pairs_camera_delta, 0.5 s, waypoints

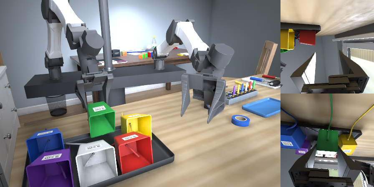R -151 43 646, 28 94 -22, 90 -17 41, 65. L 159 65 544, -55 56 -62, 81 17 -56, 75. Camera 364, -3 -94 -34

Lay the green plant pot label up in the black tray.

R: position x=+9 y=+18 z=-11 rotation rx=-6.1 ry=+1.3 rz=-2.7 grip=-4
